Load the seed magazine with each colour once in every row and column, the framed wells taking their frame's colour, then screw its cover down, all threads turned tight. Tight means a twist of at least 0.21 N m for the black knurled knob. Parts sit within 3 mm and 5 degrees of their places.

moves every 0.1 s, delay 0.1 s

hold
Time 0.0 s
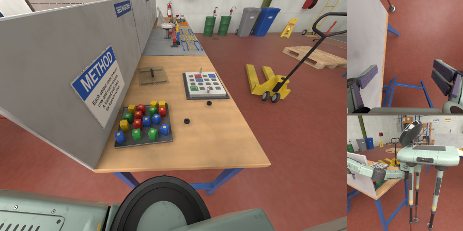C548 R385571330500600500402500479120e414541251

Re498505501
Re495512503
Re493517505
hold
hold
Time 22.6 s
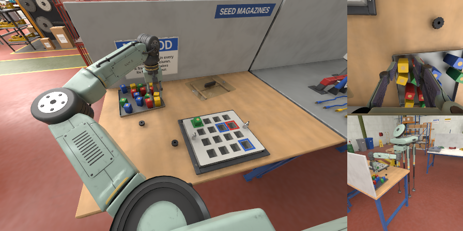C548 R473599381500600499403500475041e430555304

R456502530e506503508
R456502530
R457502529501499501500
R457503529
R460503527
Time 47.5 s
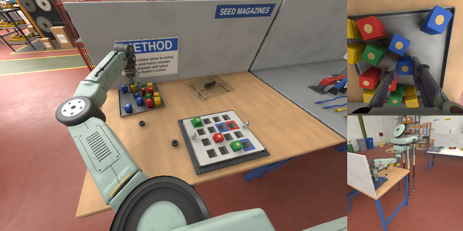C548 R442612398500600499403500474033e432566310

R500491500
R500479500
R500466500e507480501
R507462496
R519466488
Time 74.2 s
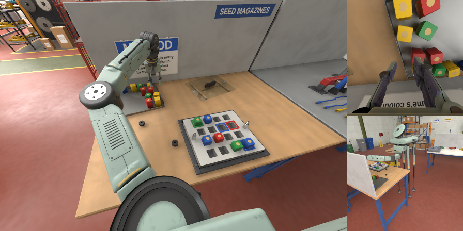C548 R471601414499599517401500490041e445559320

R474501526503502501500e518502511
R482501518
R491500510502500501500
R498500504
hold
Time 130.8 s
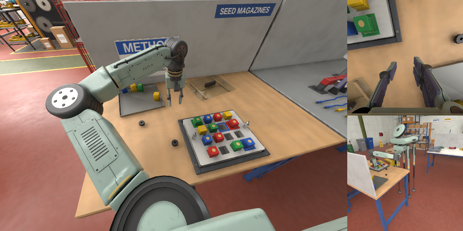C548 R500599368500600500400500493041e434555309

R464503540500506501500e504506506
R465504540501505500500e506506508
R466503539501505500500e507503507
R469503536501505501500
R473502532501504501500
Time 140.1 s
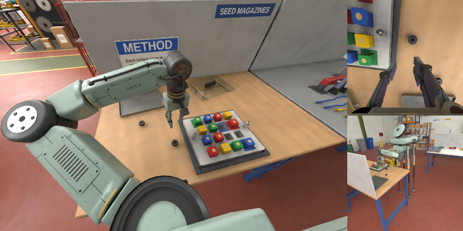C548 R502599333499600502407500464041e422555294

R451501525501496501500
R450501526501496501500
R451501525501497501500
R451501525501497501500e493506487
R451502525501496502500e496493486
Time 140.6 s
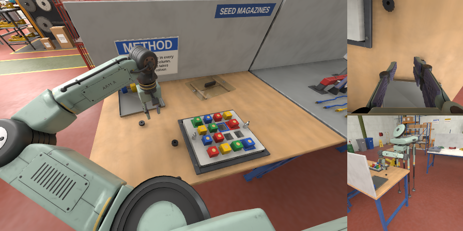C548 R475599346499600503409500458041e415557281

R451501525501496502500e499486488
R450501526502496501500e499492491
R450501526502497501500e499501498
R450501526501497501500e500504503
R452501526501496501500e501505506
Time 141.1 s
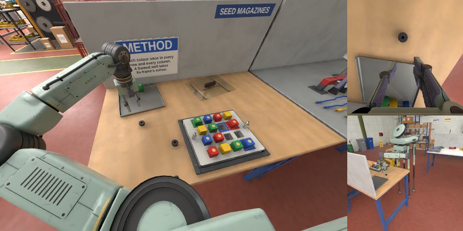C548 R446600361497600505412500452041e413556276

R452501526501496501500e503503510
R452502526501497501500e504503512
R450501526502496501500e505503515
R451502526502496501500e507502519
R452501526502497501500
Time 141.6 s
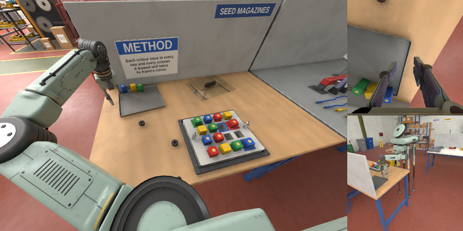C548 R422601373497600505416500446041e415557282

R454501526501497501500
R455501525501496502500
R461501523501497502500
R472501517
R484500511501499501500
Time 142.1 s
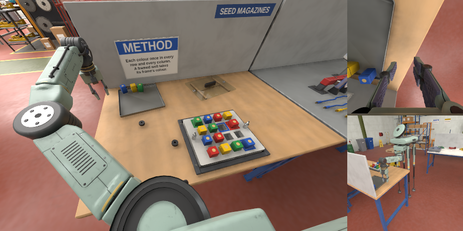C548 R398601385496600506419500441041e422559296

R493500506
hold
R501500501501500501500
hold
hold
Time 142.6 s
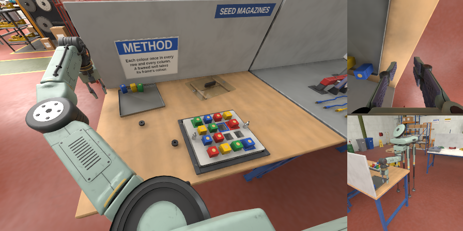C548 R393601388495600507420500441041e425560301

R500500501
B505495500
B513487500
B523477500
B530470500
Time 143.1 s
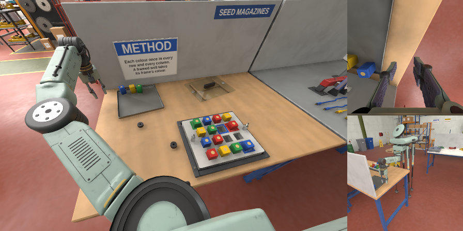C548 R393601388495600507420500441041e424560299

B534466500
B535465500
B535465501
B531469501
B524476500
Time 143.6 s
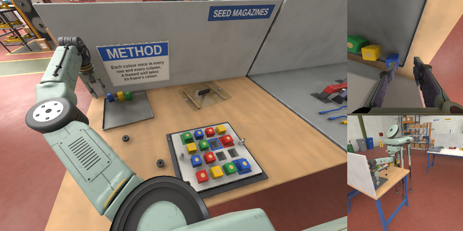C548 R393601388495600507420500441041e424559298

B515486500
hold
hold
hold
hold
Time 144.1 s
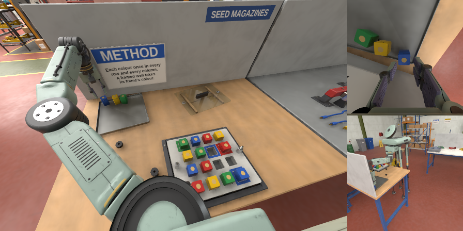C548 R393601388495600507420500441041e425560301

hold
hold
hold
R502502500
R504505500500501500500
R503508500
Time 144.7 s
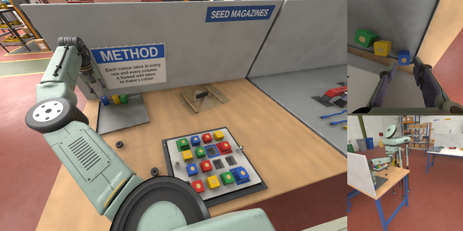C548 R393601388495600507420500441041e425560300

R501510500
R500514500
R500518500
R500517500
R500512500
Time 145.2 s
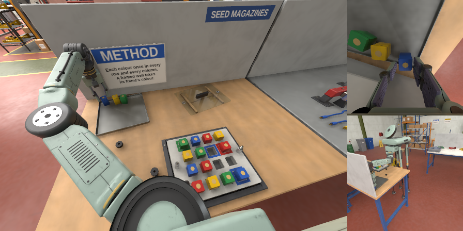C548 R394608388495600507419500441041e423563299

R500505500
hold
hold
R500500500500500500486
hold
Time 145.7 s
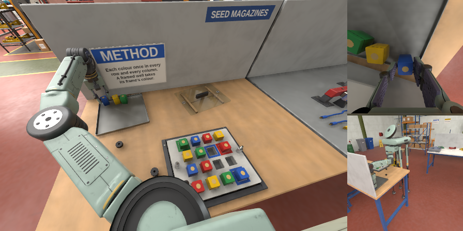C548 R394611388495600507419500441041e422565298

hold
hold
hold
hold
R500496500500500500493
R500490500500500500504
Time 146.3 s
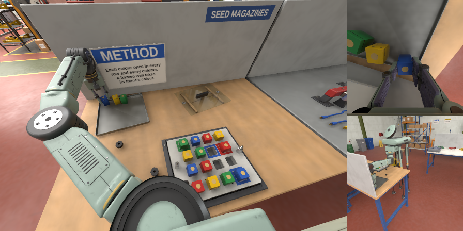C548 R394611388495600507419500441033e422565298

R500478500
R500465500
R508461495e504478499
R522467488500502500500e494480484
R535479480499503500500e485489472
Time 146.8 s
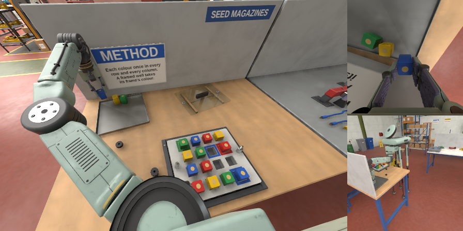C548 R397596387495600507419500441033e425558299

R544492475499504499500e482495467
R549499473500504499500
R550501472500504499500
R551501471499504499500
R550502472499504499500e493498482
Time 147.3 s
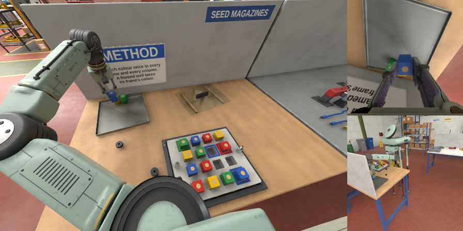C548 R421593373494599508415499447033e416555283

R550502472499504499500e495497484
R551501472499504499500e496498487
R551501472499504498500e497499490
R550501472499503498500e498498493
R552501471499504499500e499498496
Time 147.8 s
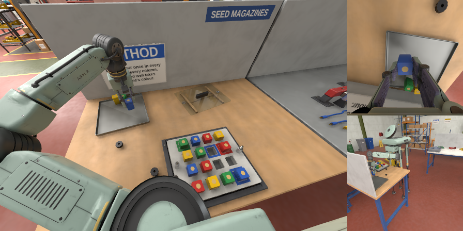C548 R447593359495600508412499453033e413554274

R551501472500504499500e501497500
R550501473500504499500e503495503
R551501472499504499500e504493506
R552501472499504499500e506491510
R551501472500504499500
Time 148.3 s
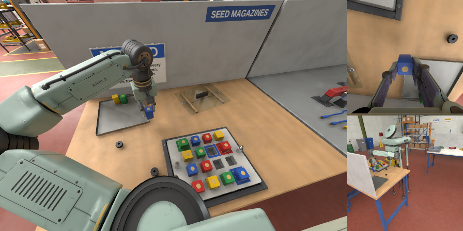C548 R471594345495600508409499459033e414551275

R551501472500504499500
R551501472499504499500
R551501473499504499500e516484522
R552501472500504499500e519485526
R551500472500504499500e521498537
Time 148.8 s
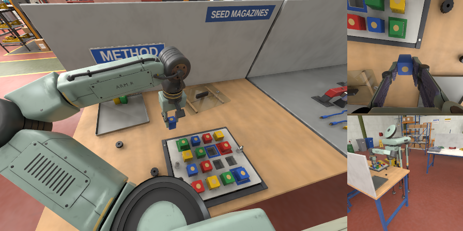C548 R500595329496600509406499466033e420544284

R550500472499504499500e526498540
R550501473499504499500e532498542
R551501472500504499500e538497543
R550501473500504499500e543501545
R546501475499504499500e545501541
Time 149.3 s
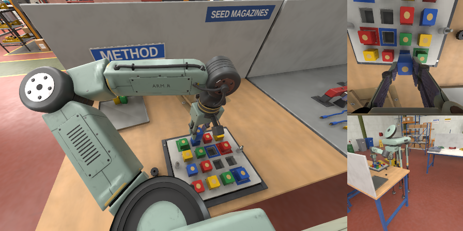C548 R524595315497600509404499472033e436541304

R538501479499503499500e539498529
R526500486e528499519
R513500492500501499500e515505512
R505500497
hold
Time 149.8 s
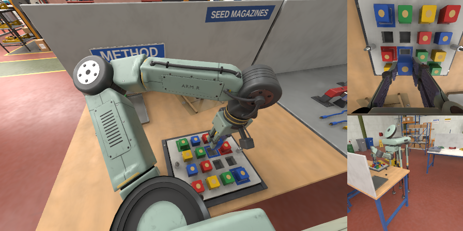C548 R541595306498600509403500477033e454541318

hold
hold
R500504500
R500510500
R500520500
R500527499
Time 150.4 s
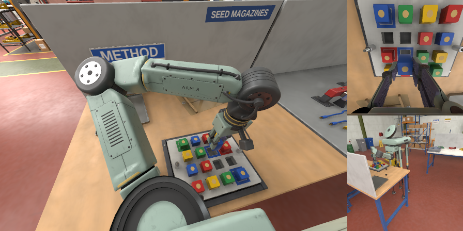C548 R541597306498600509403500477033e454542319

R500526499
R500521500
R500516500
R500512500
R500506500
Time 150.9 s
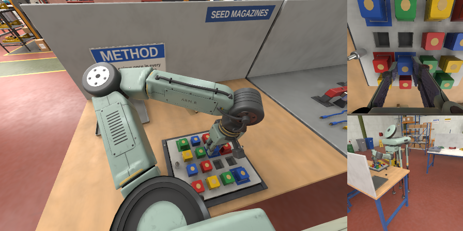C548 R541609305498600509403500477033e454547321

R500502500
hold
hold
R500500500
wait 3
R500500500500500500510
R500500500500500500508
hold
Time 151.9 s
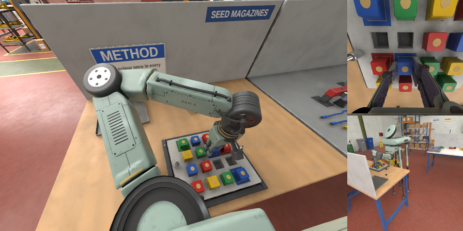C548 R541611305498600509403500477035e454547322

hold
R500498500
R500492500
R499483501
R496471503
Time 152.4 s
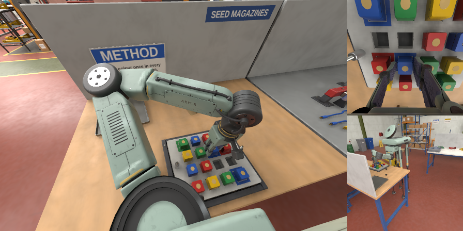C548 R541610305498600509403500477041e454547321

R488469508499503500500
R472479518499508501500
R459492526499512501500
R453499530499514501500e452526472
R454501530499514501500e458513465
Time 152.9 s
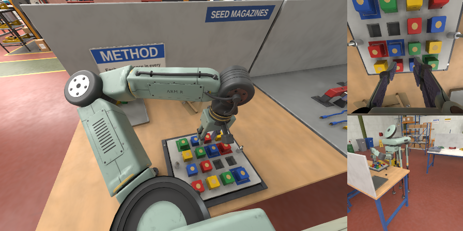C548 R530598312499600508401500487041e442551315

R454501531499513501500e461502459
R454502530500513501500e467504461
R453502531500513501500e472501462
R453502530500514501500e478504467
R454501530499514501500e483497469
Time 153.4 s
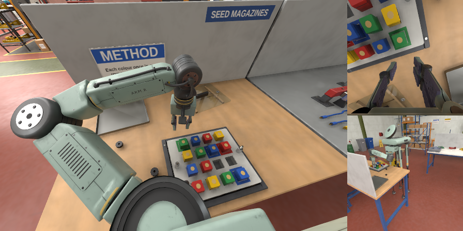C548 R506599329500600506401499512041e422556295

R453502531499513501500e486499473
R453501531500513501500e489506481
R454502530500514501500e492506486
R454502530500513501500e495496486
R454501530500513501500e497498491
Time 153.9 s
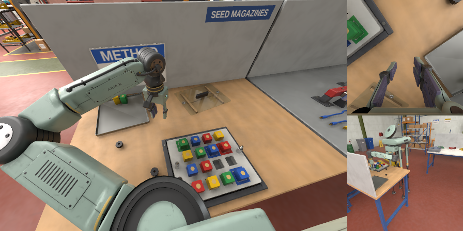C548 R481599345501600504407499536041e415558283

R453501531500514501500e498505498
R454502531500514501500e499508503
R455502531500513502500
R456502530500513502500
R454502531500513501500
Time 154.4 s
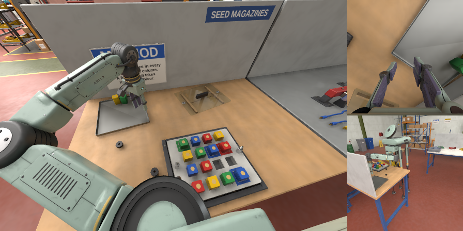C548 R456600361501600503418499558041e414560282

R454501531500513501500e506502514
R454501531500514501500e508499516
R455501531500514501500
R454502532500513502500
R456502531500513502500
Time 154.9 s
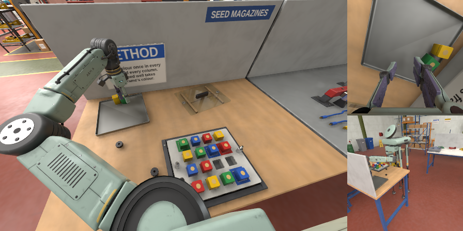C548 R431601377501600501435500576041e418561290

R460501528500512501500
R466501524500511501500
R477501517500507502500
R487501511500504502500
hold
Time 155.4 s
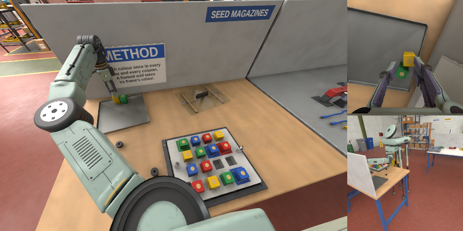C548 R412601390501600499451501587041e427561304

R500500502501501501500
R501499501
hold
hold
hold
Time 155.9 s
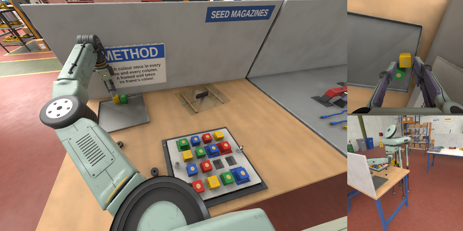C548 R411601391500600500452500588041e428561305

hold
hold
R501505500
R501510500
R500518500e496506497
R500522501
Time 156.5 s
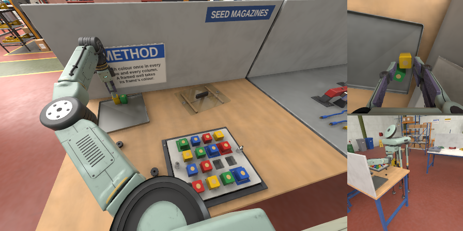C548 R411604391500600500452500588041e428562305

R499519500
R500513500
hold
R500502500
hold
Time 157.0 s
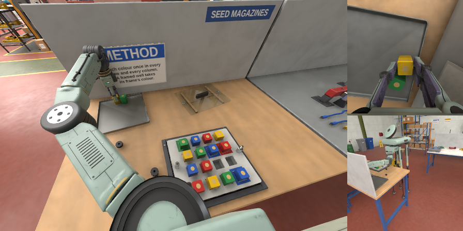C548 R411611391500600500452500588041e426566304

hold
hold
hold
R499500499
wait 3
R500500500500500500485
hold
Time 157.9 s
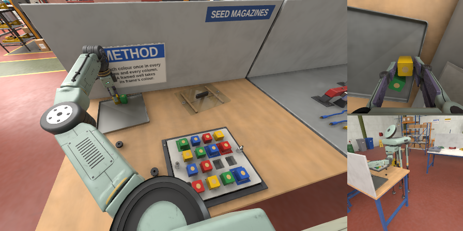C548 R411611391500600500452500588041e426566303

hold
hold
hold
hold
R500499500500500500492
R500494500
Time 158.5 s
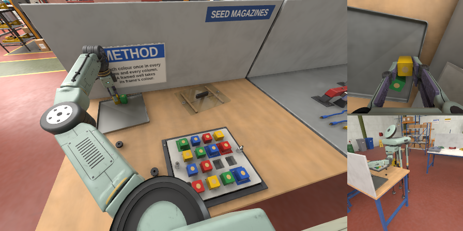C548 R411611391500600500452500588033e426566303

R500485500
R501471500
R503461499500499500500
R513463491500496500500e499480493
R525473481500493500500e487486479
